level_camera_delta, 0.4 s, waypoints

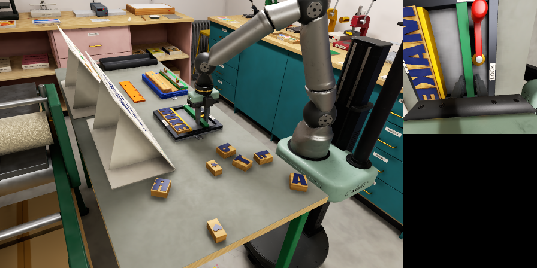R 27 531 923, 0 100 0, 87 0 49, 24. Base. Camera 556, 3 54 84, 100 -5 0

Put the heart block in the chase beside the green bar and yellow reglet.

R501470488500497500500 B500500500
